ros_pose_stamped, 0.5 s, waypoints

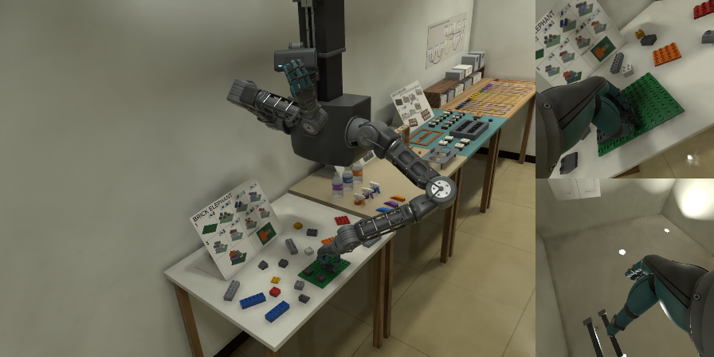R 396 159 1603, 11 -41 91, 63 73 25, 96, tips 15 -12 123, 21 106 124, 4 106 125, -13 107 122. L 296 207 791, 0 0 -100, 2 100 0, 26, tips 15 -25 124, 23 -66 125, 6 -66 125, -10 -43 56. Base. Camera 1350 999 1862, -62 -64 -44, -68 73 -11
right_pose: {position: {x: 0.3964, y: 0.1593, z: 1.6028}, orientation: {x: 0.180, y: 0.122, z: -0.320, w: 0.922}}
right_gripper: {position: 0.0960}
right_thumb: {thumb_x: 0.0150, thumb_y: -0.0120, thumb_z: 0.1231}
right_index: {index_x: 0.0211, index_y: 0.1056, index_z: 0.1242}
right_middle: {middle_x: 0.0040, middle_y: 0.1063, middle_z: 0.1253}
right_ring: {ring_x: -0.0125, ring_y: 0.1067, ring_z: 0.1216}
left_pose: {position: {x: 0.2958, y: 0.2067, z: 0.7907}, orientation: {x: -0.010, y: -1.000, z: -0.002, w: 0.000}}
left_gripper: {position: 0.0264}
left_thumb: {thumb_x: 0.0148, thumb_y: -0.0249, thumb_z: 0.1242}
left_index: {index_x: 0.0234, index_y: -0.0662, index_z: 0.1250}
left_middle: {middle_x: 0.0059, middle_y: -0.0665, middle_z: 0.1249}
left_ring: {ring_x: -0.0102, ring_y: -0.0430, ring_z: 0.0560}
base: {forward: 0.0000, left: 0.0000, turn_left: 0.000}

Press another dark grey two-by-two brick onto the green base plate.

right_pose: {position: {x: 0.3963, y: 0.1592, z: 1.6027}, orientation: {x: 0.179, y: 0.122, z: -0.320, w: 0.922}}
right_thumb: {thumb_x: 0.0149, thumb_y: -0.0120, thumb_z: 0.1231}
left_pose: {position: {x: 0.2982, y: 0.2067, z: 0.7882}, orientation: {x: -0.011, y: -1.000, z: -0.002, w: 0.001}}
left_gripper: {position: 0.0119}
left_thumb: {thumb_x: 0.0156, thumb_y: -0.0432, thumb_z: 0.1192}
left_index: {index_x: 0.0223, index_y: -0.0569, index_z: 0.1224}
left_middle: {middle_x: 0.0056, middle_y: -0.0579, middle_z: 0.1218}
left_ring: {ring_x: -0.0102, ring_y: -0.0431, ring_z: 0.0560}
base: {forward: -0.0001, left: 0.0000, turn_left: 0.000}
